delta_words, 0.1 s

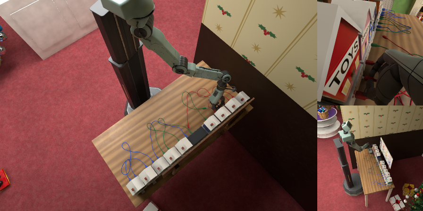R 411 1460 580, 38 88 -28, -83 19 -52, 0, tips 22 42 128, 25 69 131, 8 54 76, -13 51 68. Base. Camera 1485, -4 92 38, 100 4 0

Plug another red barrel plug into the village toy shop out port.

R right 3 up 1 near 5 tipaway 0 close 1t503516491i503484491m500499501r500500500 B500500500
